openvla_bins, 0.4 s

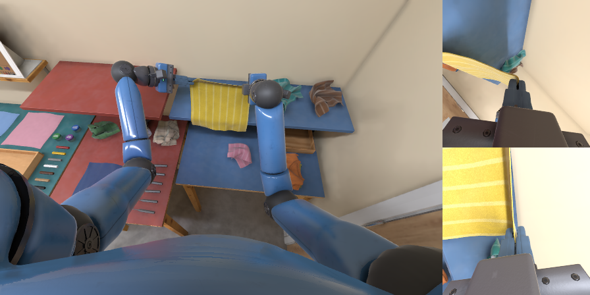R 110 -229 698, -6 -40 91, -4 -91 -41, 6. L -120 -254 715, 84 -8 53, 14 -92 -37, 2. Base. Camera 1754, 0 -52 -86

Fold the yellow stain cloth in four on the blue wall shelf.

131 109 163 118 130 128 12 132 109 163 126 128 129 0 128 128 128
